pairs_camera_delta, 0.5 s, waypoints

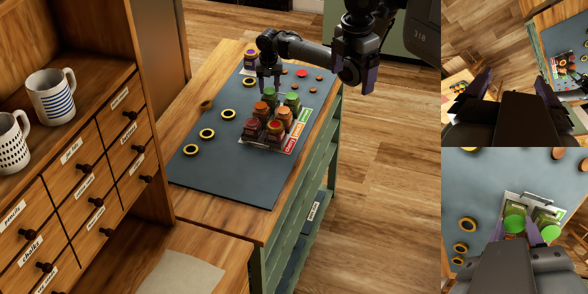R 182 -219 2039, 8 73 68, 99 -10 -1, 45. L 303 -160 1253, 8 74 67, -51 -55 66, 94. Base. Camera 1333, -8 -74 -67

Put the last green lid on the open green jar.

R: position x=+0 y=+2 z=+2 rotation rx=+0.1 ry=-0.1 rz=+0.0 grip=+25 | base forward=+0 left=+0 turn_left=+0.0
